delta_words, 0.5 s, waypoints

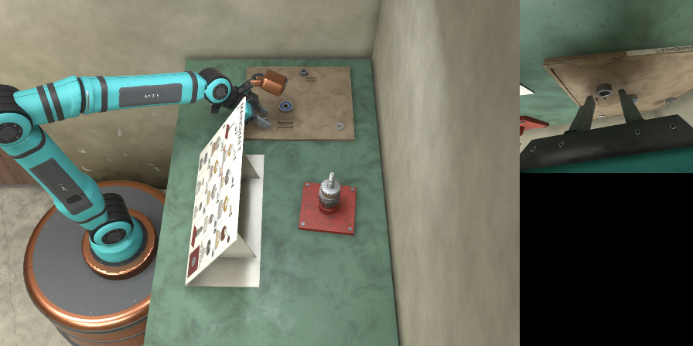R -35 1365 1118, 62 78 10, -16 0 99, 43. Base. Camera 1399, -3 83 56, 100 4 0

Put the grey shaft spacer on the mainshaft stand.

R left 1 down 6 near 1 B500500500
